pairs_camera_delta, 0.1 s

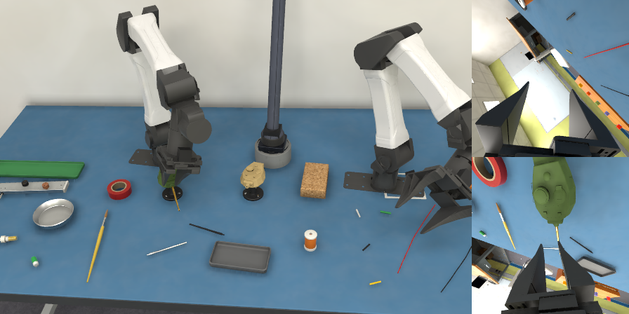R -158 58 1257, -15 94 31, 92 2 39, 28. L 367 124 1089, -65 70 -31, 71 70 10, 75. Camera 897, -6 -79 -61

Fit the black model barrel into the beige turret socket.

R: position x=-29 y=-15 z=-19 rotation rx=-0.5 ry=+0.1 rz=-0.2 | L: position x=+0 y=+0 z=+0
